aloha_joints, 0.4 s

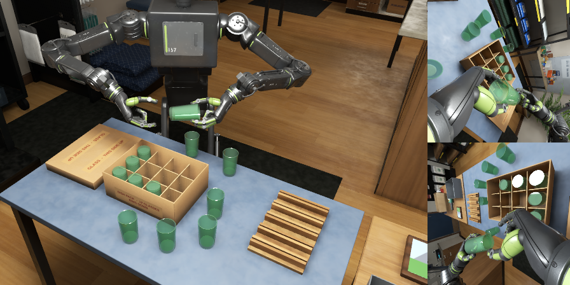R joints 65 62 -72 114 -81 36 -74, 476 -99 265, -4 100 -9, 63 -5 -78, 43, tips 16 7 124, 15 86 125, 6 44 74, -10 40 66, -22 39 60. L joints 44 54 -51 119 77 -39 110, 467 45 266, -3 -99 -10, -77 -4 64, 47, tips 14 -16 124, 24 -79 125, 6 -77 125, -10 -43 56, -22 -42 51. Torso joints 465. Base. Camera 1606 72 981, -80 3 -60, 2 100 3
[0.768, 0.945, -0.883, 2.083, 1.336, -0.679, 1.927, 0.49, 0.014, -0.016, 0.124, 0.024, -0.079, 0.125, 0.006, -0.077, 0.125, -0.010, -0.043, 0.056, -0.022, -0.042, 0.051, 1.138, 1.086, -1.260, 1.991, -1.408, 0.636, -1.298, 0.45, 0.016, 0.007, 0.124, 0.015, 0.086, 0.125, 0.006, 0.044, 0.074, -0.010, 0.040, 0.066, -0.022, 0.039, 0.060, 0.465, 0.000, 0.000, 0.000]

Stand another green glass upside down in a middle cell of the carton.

[0.713, 0.932, -0.871, 2.080, 1.334, -0.597, 1.945, 0.34, 0.017, -0.041, 0.118, 0.023, -0.064, 0.123, 0.006, -0.064, 0.122, -0.010, -0.043, 0.056, -0.021, -0.041, 0.051, 1.109, 1.083, -1.271, 2.023, -1.427, 0.553, -1.174, 0.44, 0.016, 0.007, 0.124, 0.015, 0.086, 0.125, 0.007, 0.044, 0.074, -0.010, 0.040, 0.066, -0.021, 0.039, 0.060, 0.465, 0.000, 0.000, 0.000]
